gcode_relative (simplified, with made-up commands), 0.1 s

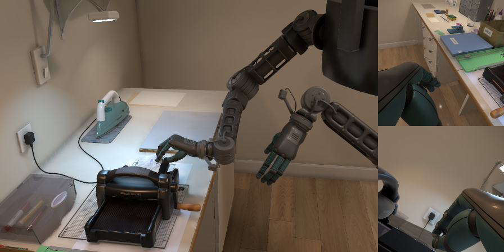R 679 -240 116, 65 -48 -59, 48 -35 81, 0, tips 15 37 125, 21 50 125, 4 47 125, -13 47 122. L 503 106 211, 30 -49 -82, -70 -69 16, 96, tips 15 12 123, 21 -106 124, 4 -106 125, -13 -107 122. Base. Camera 1161 957 824, -41 -81 -42, -88 47 -5

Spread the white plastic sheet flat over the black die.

T1 G91 G1 X-1.0 Y1.4 Z-4.9
